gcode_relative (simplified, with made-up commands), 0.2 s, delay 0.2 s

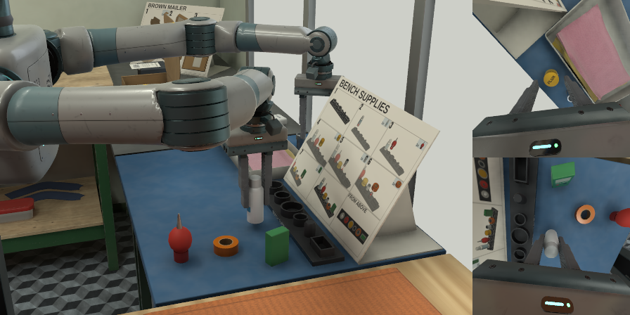R 578 -121 68, 0 0 -100, -98 -21 0, 35. L 791 254 71, 0 0 -100, -95 31 0, 68. Base. Camera 459 -1288 656, 6 92 -38, 100 -7 -2

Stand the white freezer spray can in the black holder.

T1 G91 G1 X15.8 Y37.5 Z11.3 A0.0 B0.0 C0.0 S30.9
